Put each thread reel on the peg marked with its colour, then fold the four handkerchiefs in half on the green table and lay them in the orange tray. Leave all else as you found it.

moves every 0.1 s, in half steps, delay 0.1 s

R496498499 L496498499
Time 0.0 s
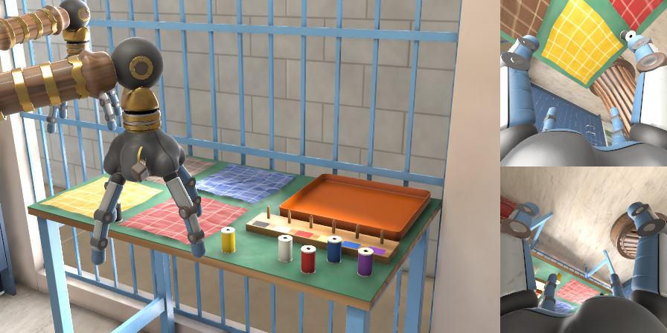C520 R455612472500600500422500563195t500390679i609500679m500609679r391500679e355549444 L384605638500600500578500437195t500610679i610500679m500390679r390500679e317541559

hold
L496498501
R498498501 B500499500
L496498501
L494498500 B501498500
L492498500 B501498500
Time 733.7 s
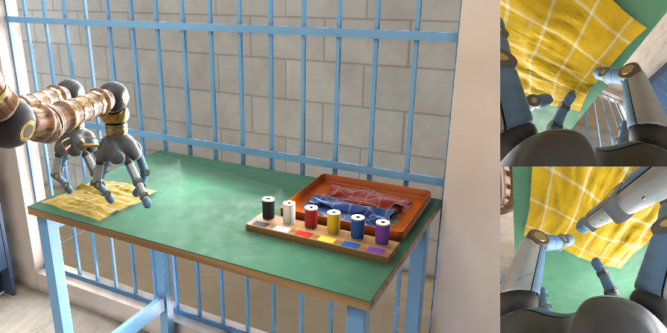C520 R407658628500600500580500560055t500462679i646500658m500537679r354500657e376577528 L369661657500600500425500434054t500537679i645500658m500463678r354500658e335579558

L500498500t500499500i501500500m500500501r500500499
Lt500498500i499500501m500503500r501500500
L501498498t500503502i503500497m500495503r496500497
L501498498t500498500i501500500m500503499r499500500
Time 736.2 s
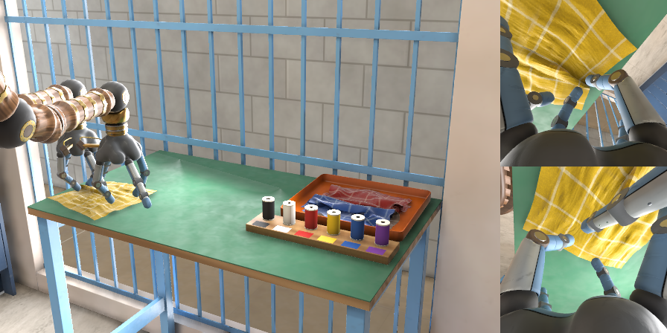C520 R407658628500600500580500560055t500462679i646500658m500537679r354500657e376577528 L370662658500600500425500434023t500521678i645500659m500479678r355500658e336578560

Lt500494497i493500506m500510495r507500506
Lt500493496m500512494
Lt500493497i490500508m500511495r508500506
L501496498t500490495i496500503m500515491r508500506
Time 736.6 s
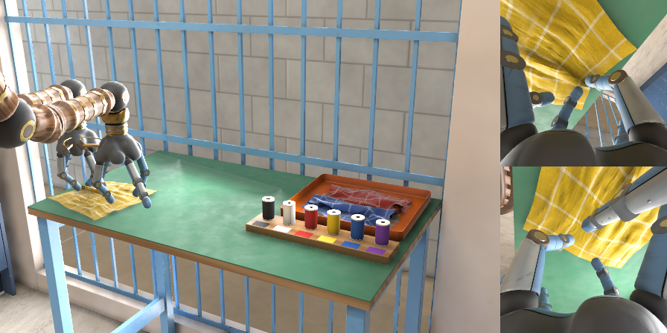C520 R407658628500600500580500560055t500462679i646500658m500537679r354500657e376577528 L370662658500600500425500434008t500516675i636500666m500488673r360500663e336578560

L502496499t500507504i511500490m500491505r493500494
Lt500502502i511500491m500498502r495500496
Lt500496498i506500495m500506497r502500502
Li498500501r508500506
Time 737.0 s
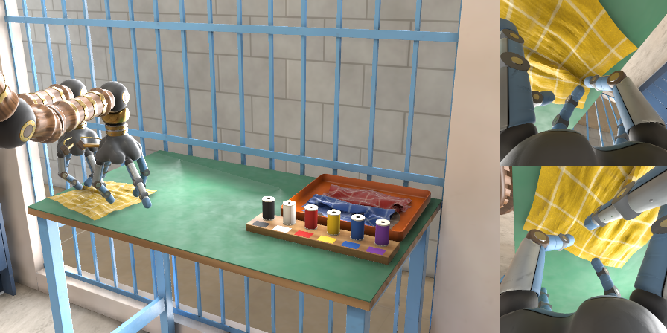C520 R407658628500600500580500560055t500462679i646500658m500537679r354500657e376577528 L371661658500600500425500434008t500516676i638500664m500489674r359500661e336578560

Lt500505504i508500493m500491506r495500495
L501498498t500504503m500494504r492500493
Lt500497499i508500494m500503499r498500498
Lt500502502i505500496m500495503r496500497
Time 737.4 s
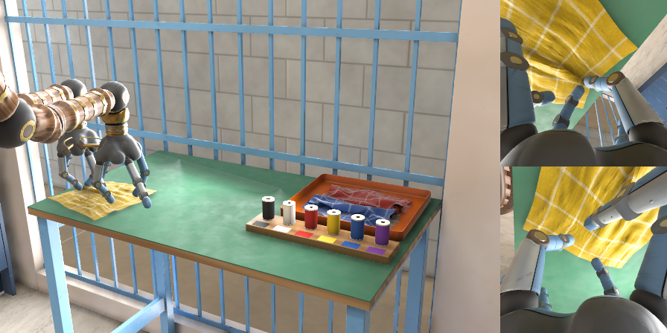C520 R407658628500600500580500560055t500462679i646500658m500537679r354500657e376577528 L371662658500600500425500434010t500516677i640500663m500487676r357500660e336578560

Lt500502502i505500495m500496503
Lt500502502i503500497m500497502r497500498
L500498500t500495497i499500500m500508496r505500504
Lt500490494i496500503m500515491r507500506
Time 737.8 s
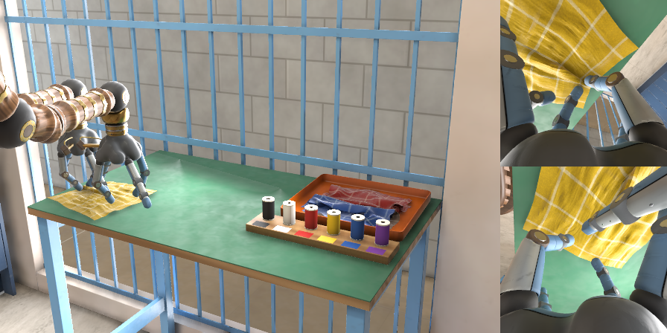C520 R407658628500600500580500560055t500462679i646500658m500537679r354500657e376577528 L371662658500600500425500434008t500515677i641500662m500487677r356500659e336577561

Li494500505r508500506
Lt500495498i495500504m500507496r508500506
Li496500503r508500506
Lm500508496r508500505
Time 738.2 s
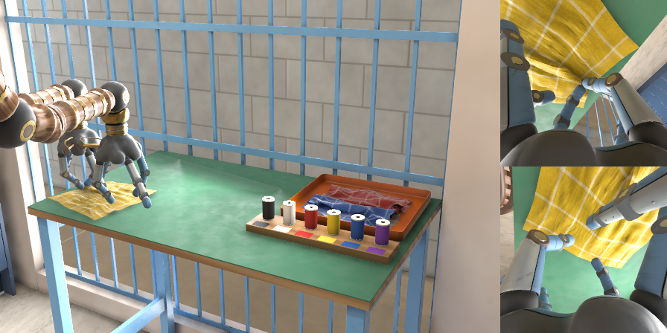C520 R407658628500600500580500560055t500462679i646500658m500537679r354500657e376577528 L371662659500600500425500434000t500511676i633500668m500491675r366500667e336577561

Lt500493496m500511493r508500505
Lt500486491m500521485r508500505
Lt500482488m500526481r508500505
Li499500501m500526480r508500504
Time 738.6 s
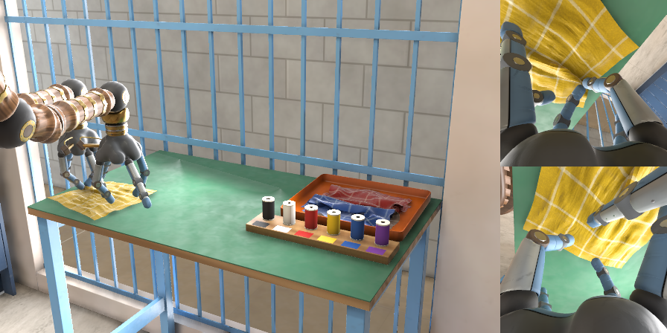C520 R407658628500600500580500560055t500462679i646500658m500537679r354500657e376577528 L371662659500600500425500434000t500511676i631500670m500492675r374500672e336577561

L501496496i498500501
L501494496r504500502
L499490496i499500501r504500502
L498488494i496500502
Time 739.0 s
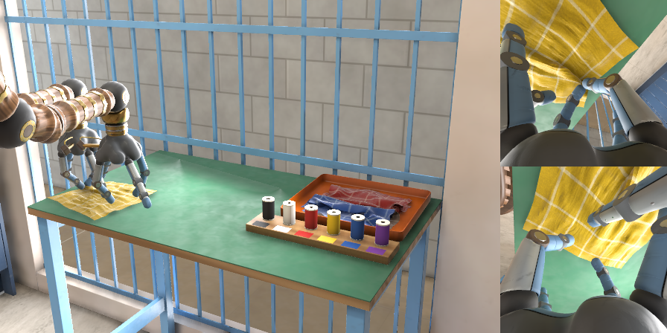C520 R407658628500600500580500560055t500462679i646500658m500537679r354500657e376577528 L371661658500600500425500434000t500510676i629500671m500492675r381500676e336578560

L500490494i496500502
L500490494i498500501
L499488496i496500502
L498486494502502499500i496500502
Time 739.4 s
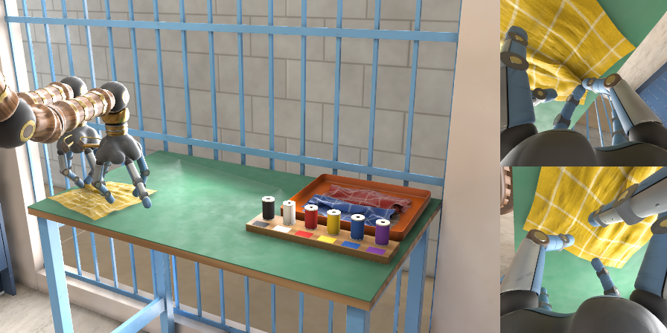C520 R407658628500600500580500560055t500462679i646500658m500537679r354500657e376577528 L371659658500600500425500434000t500510676i625500673m500492675r384500677e336578559

L498486494502506499500
L498484494502506499500i497500501
L500484494502506499500i497500501
L500484492502508499500i496500501
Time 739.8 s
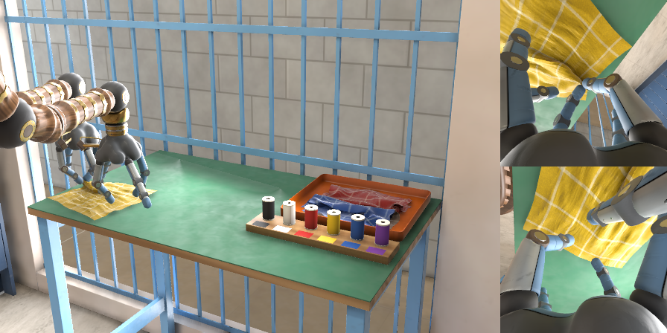C520 R407658628500600500580500560055t500462679i646500658m500537679r354500657e376577528 L371656657501600501422501437000t500510676i620500675m500492675r384500677e335580557

L500484494500506500500i496500502
L500484494500506500500
L498484494502506499500
L498484494502506499500e505498496
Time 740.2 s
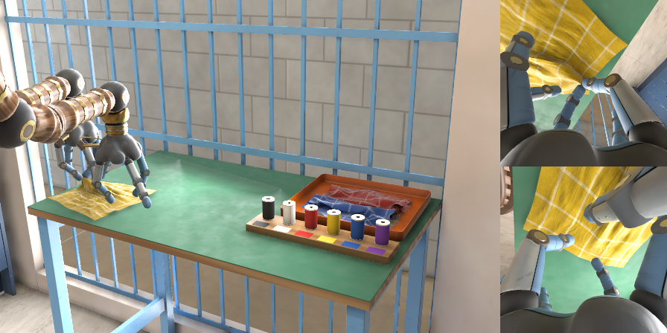C520 R407658628500600500580500560055t500462679i646500658m500537679r354500657e376577528 L371653656501600502419502441000t500510676i616500677m500492675r384500677e335581555

L498484494502506499500e506496498
hold
L501496496500502500500
L499498498
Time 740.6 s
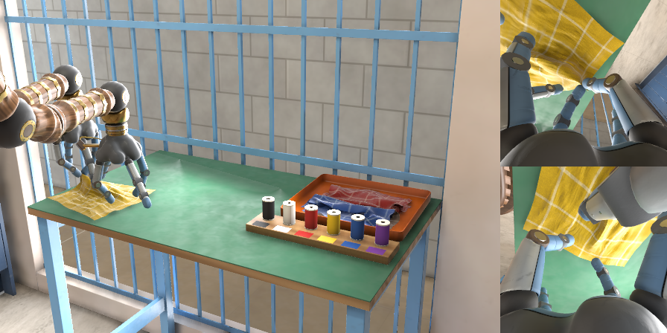C520 R407658628500600500580500560055t500462679i646500658m500537679r354500657e376577528 L371651656502600503417503444000t500510676i616500677m500492675r384500677e335581554

hold
hold
hold
R502498499 L499494496502502499500
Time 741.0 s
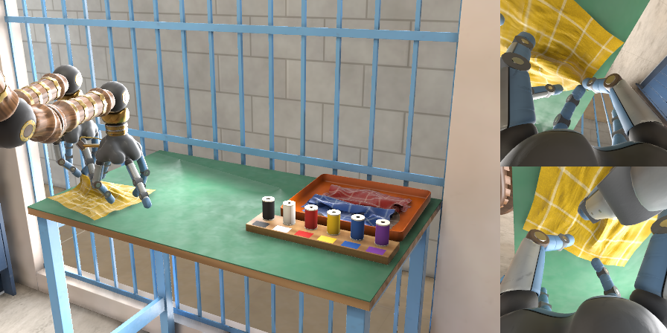C520 R407658628500600500580500560055t500462679i646500658m500537679r354500657e376577528 L371650656502600503417503444000t500510676i616500677m500492675r384500677e335581554

R502498501t500499500m500502500 L499492496502506499500
R503498503 L498492494502508499500
R503498503500502500500t500499500 L496490495502506499500
R503498503t500499500 L497490497502506499500
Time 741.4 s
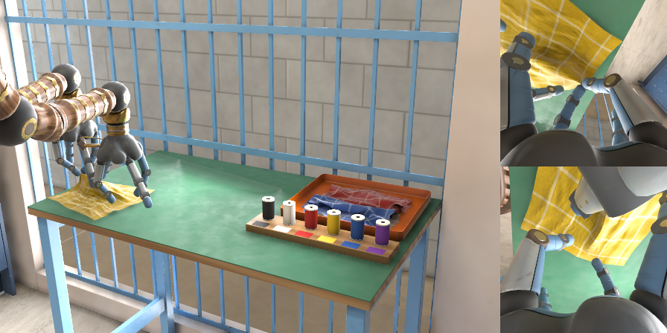C520 R408658629500600500580500560058t500461679i646500658m500539679r354500657e377576529 L370649655502600504414504448000t500510676i616500677m500492675r384500677e334582553

R505498503t500499500m500501500 L499490496500506500500
R505498503 L496490495500506500500
R503498503t500499500m500501500 L497490497502508499500
R503498503 L497490497502508499500
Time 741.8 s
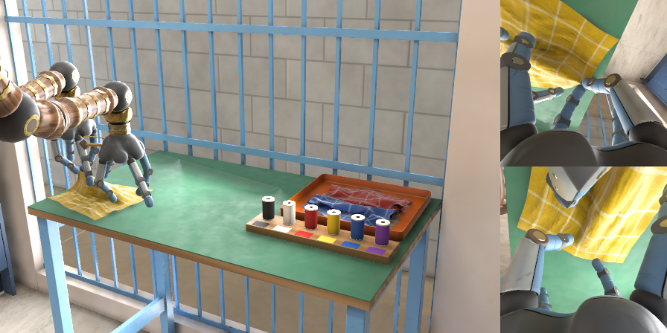C520 R409658630500600500580500560060t500460679i646500658m500540679r354500657e378575531 L370647655503600505412505453000t500510676i616500677m500492675r384500677e334583552

R503500503500502500500t500499500m500501500 L496490495502506499500
R503498503 L498492494502506499500
R503498503 L499492496502506499500
L499492496
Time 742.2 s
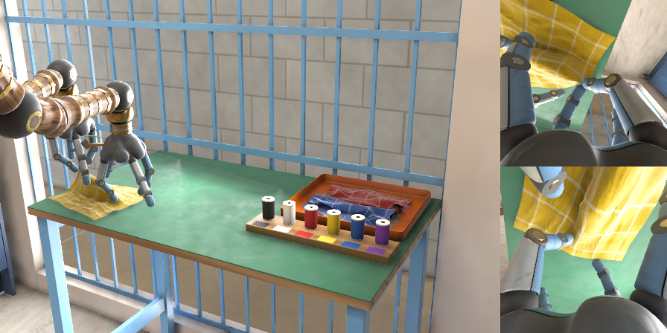C520 R410658632500600500581500559061t500459679i646500658m500540679r354500657e379573532 L370645655504600506410506458000t500510676i616500677m500492675r384500677e333584551

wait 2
L499498498
Rt500499500m500501500
R496498495
R494498493t500498500m500502500
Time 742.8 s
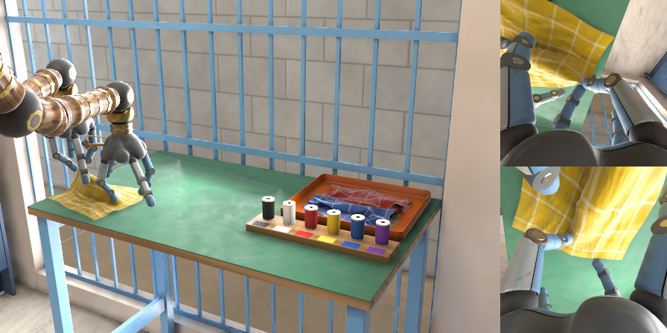C520 R409658631500600500581500559063t500459679i646500658m500541679r354500657e378573532 L369645655504600506410506458000t500510676i616500677m500492675r384500677e332584551

R492500492500498500500
R492500494t500498500m500502500
R492498494
R492500494500498500500
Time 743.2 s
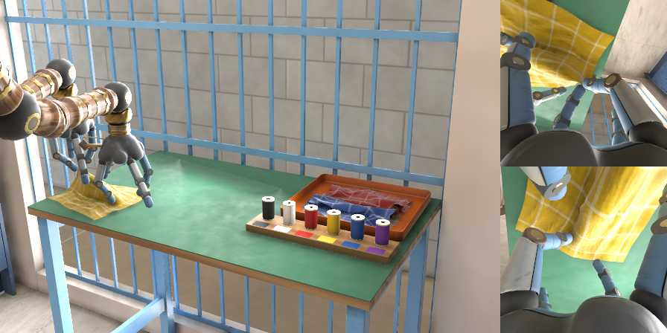C520 R408659631500600500580500560067t500457679i646500658m500543679r354500657e378574531 L369645655504600506409506458000t500510676i615500677m500492675r384500677e332584551

R496504495
R499506496
R499508496
R499508496
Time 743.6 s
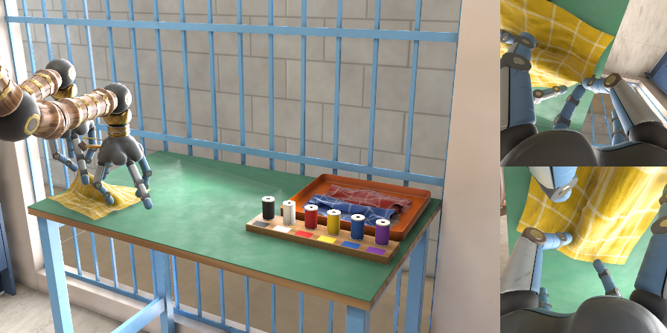C520 R407660630499600500580501561067t500456679i646500658m500543679r354500657e378575531 L369646655504600506409506458000t500510676i615501678m500492675r384500677e332584551

R499506496
R499504496
R499504496
hold
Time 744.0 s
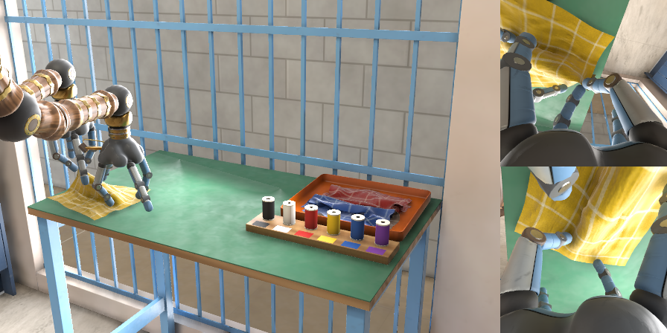C520 R408661630498600501579501561067t500456679i646500658m500543679r354500657e378575531 L369646655504600507409506458000t500510676i614501678m500492675r384500677e332584551

R499504496
Rm500501500
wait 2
R497502497t500502499m500497499r501500501
Rt500507498i496500503m500491497r505500504
Rt500511496i492500506m500485495r507500506
Rt500511496i492500506m500485494r508500506
Rt500497502i504500497m500505503r496500497
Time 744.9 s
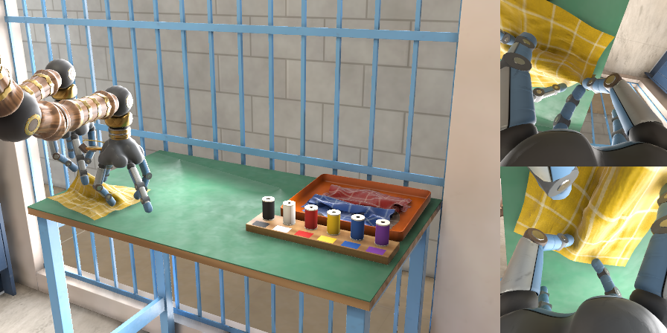C520 R408661630498600501579501561047t500465676i640500662m500532675r359500662e378575531 L369646655504600507409506458000t500510676i614501678m500492675r384500677e332584551

Ri506500496
Rt500495503i506500495m500508504
Rt500501500i501500499m500498500r499500499
Rt500507498i497500503m500491497r503500503
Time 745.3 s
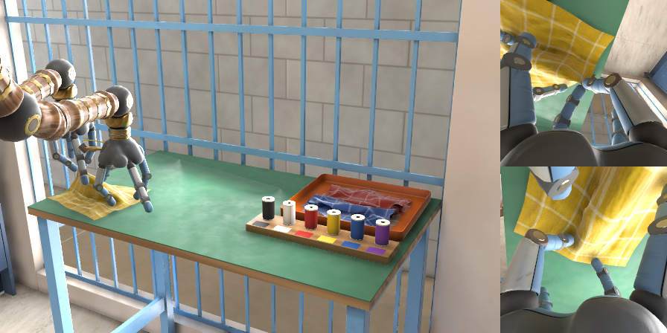C520 R408661630498600501579501561056t500461679i644500659m500537678r354500658e378575531 L369646655504600507409506458000t500510676i614501678m500492675r384500677e332584551

Rt500511496i495500504m500485494r508500506
Rt500511496i493500505m500485494r508500506
Rt500509496i492500506m500488495r508500506
Rt500494504i508500493m500510506r493500494
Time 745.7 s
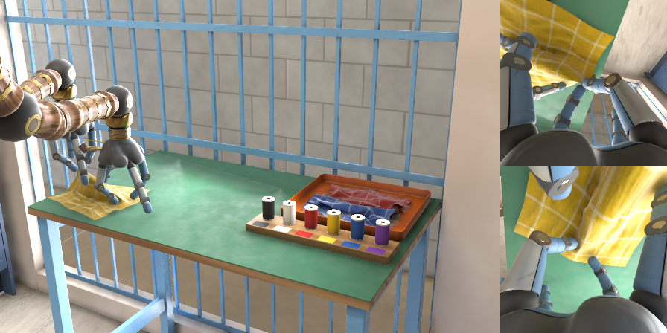C520 R408661630498600501579501561026t500474674i636500666m500520672r363500665e378575531 L369646655504600507409506458000t500510676i614501678m500492675r384500677e332584551

Rt500493504i509500492m500510506r492500494
R499500498t500494504i509500492m500510506r492500493
Rt500499501i504500497m500501501r498500498
Rt500504499i498500502m500494498r502500502
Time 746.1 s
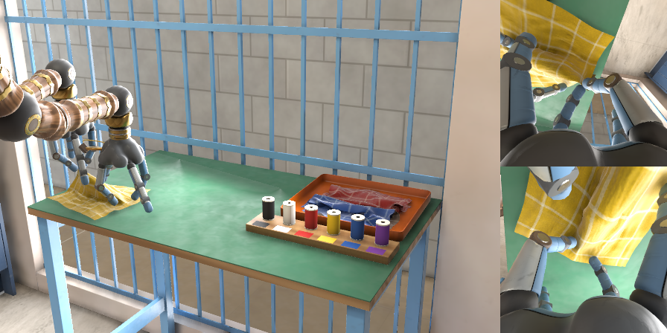C520 R408661630498600501579501561043t500468678i644500658m500530678r355500659e378575531 L369646655504600507409506458000t500510676i614501678m500492675r384500677e332584551

Rt500503501i501500500m500500501r497500497
Rt500504498i499500501m500495498r497500497
Rt500509496i494500505m500488495r501500501
Rt500501500i501500499m500500501r496500496
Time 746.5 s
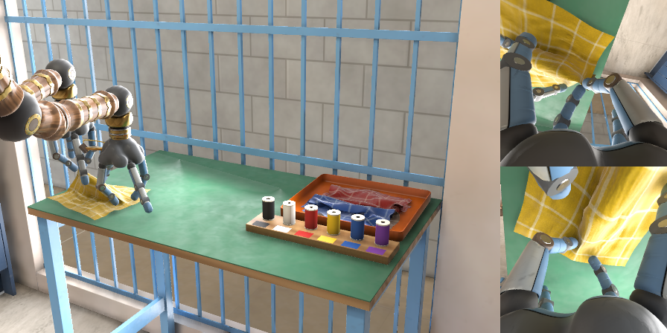C520 R408661630498600501579501561034t500472677i645500659m500526677r359500662e378575531 L369646655504600506409506458000t500510676i614501678m500492675r384500677e332584551

Rt500501500i501500499m500499500r496500496
Rt500506498i497500502m500491496r499500499
Rt500498501i502500498m500502501r495500496
Rt500502500i498500501m500496499r497500497
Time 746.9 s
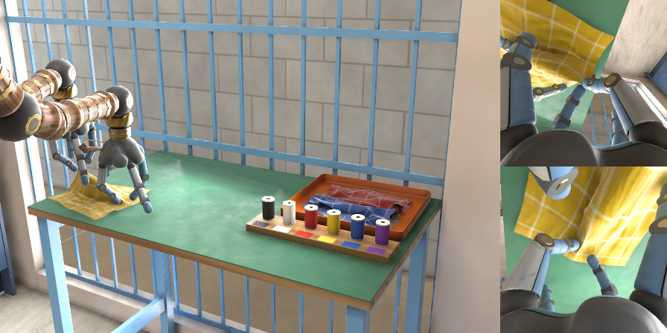C520 R408661630498600501579501561021t500478675i642500661m500518674r360500663e378575531 L369646655504600506409506458000t500510676i614501678m500492675r384500677e332584551

Rt500495503i504500496m500510504r495500496
Rt500497502m500507503r495500496
Rr495500496
Rr497500497
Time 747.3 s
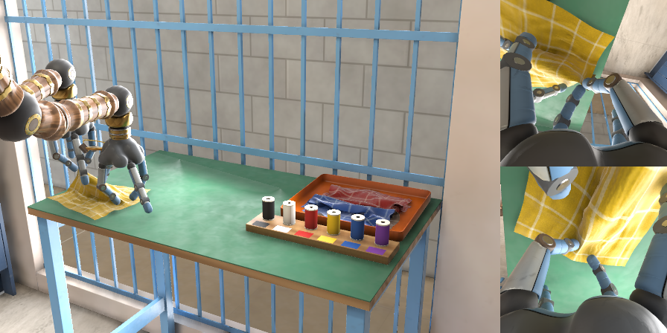C520 R408661630498600501579501561033t500473678i645500658m500526678r356500660e378575531 L369646655504600506409506458000t500510676i614501678m500492675r384500677e332584551

Ri501500500
Rr498500498
R499502496m500502501r496500496
R499504496
